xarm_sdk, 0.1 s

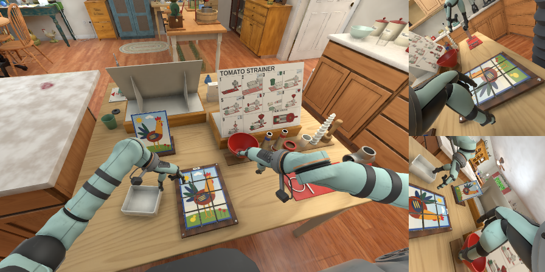R 371 -239 191, 34 0 -94, 77 57 28, 47, tips 13 -1 104, 13 80 105, 5 37 62. L 404 18 89, -26 -1 -96, -15 99 3, 46, tips 12 1 104, 13 -80 105, 5 -37 62. Base. Camera 104 -21 645, 67 -17 -72, -23 -97 1
right.set_servo_cartesian([370.8, -238.6, 191.5, 163.4, 11.1, 123.2])
right.set_gripper_position(495)
right.move_thumb(12.8, -1.2, 104.3)
right.move_index(12.6, 79.9, 105.4)
right.move_middle(5.4, 36.8, 62.3)
left.set_servo_cartesian([403.6, 17.6, 88.9, 178.0, -15.2, -170.8])
left.set_gripper_position(488)
left.move_thumb(12.5, 0.8, 104.5)
left.move_index(12.7, -79.5, 105.5)
left.move_middle(5.2, -36.6, 62.3)
base.move(0.0, 0.0, 0.0)

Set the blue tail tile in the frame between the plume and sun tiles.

right.set_servo_cartesian([370.3, -238.1, 191.7, 163.5, 11.1, 123.2])
right.move_thumb(12.8, -1.4, 104.3)
right.move_index(12.6, 80.0, 105.4)
right.move_middle(5.4, 36.9, 61.6)
left.set_servo_cartesian([396.0, 65.6, 111.2, 177.8, -7.9, -161.3])
left.set_gripper_position(485)
left.move_index(12.7, -79.7, 105.5)
left.move_middle(5.2, -36.8, 61.6)
base.move(0.1, 0.2, 0.0)
